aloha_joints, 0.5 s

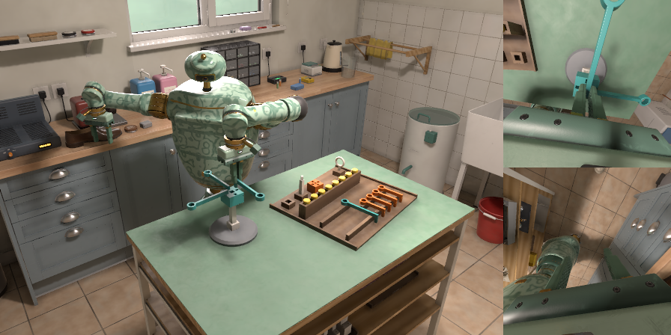R joints 140 89 -102 128 165 -143 98, 336 -393 185, -2 0 -100, 1 -100 0, 60. L joints 135 41 -113 77 153 -117 126, 565 295 231, 0 0 -100, 81 -59 0, 7. Torso joints 252. Base. Camera 1689 721 904, -84 -28 -47, -31 95 -1
[2.353, 0.719, -1.969, 1.352, 2.674, -2.047, 2.195, 0.06, 2.449, 1.549, -1.788, 2.237, 2.878, -2.500, 1.716, 0.54, 0.252, 0.000, 0.000, 0.000]

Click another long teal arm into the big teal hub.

[2.328, 0.724, -1.968, 1.374, 2.640, -2.006, 2.205, 0.00, 2.450, 1.549, -1.788, 2.237, 2.878, -2.500, 1.716, 0.54, 0.252, 0.000, 0.000, 0.000]
